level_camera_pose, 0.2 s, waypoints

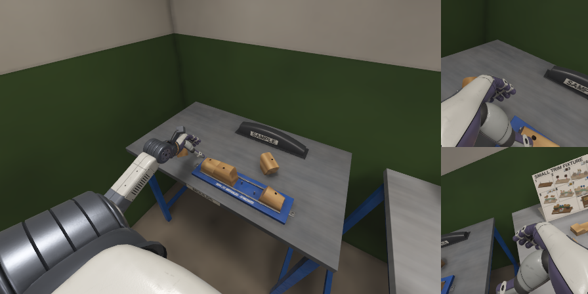R 538 405 35, -45 57 69, 84 0 54, 82, tips 15 -1 125, 21 95 126, 4 95 125, -12 96 122, -28 96 106. L -92 531 571, 71 68 20, 28 0 -96, 82, tips 15 2 125, 21 -95 126, 4 -95 125, -12 -96 122, -28 -97 106. Base. Camera 1534, 0 68 74, 100 0 0
R634601259455557569584500554082t500500500i500500500m500500500r500500500l500500500 L477633393571568520528500404082t500500500i500500500m500500500r500500500l500500500 B500500500

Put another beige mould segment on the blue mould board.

Rm500499500r500501500l500501500 L474633395565568533545501411082l500501500
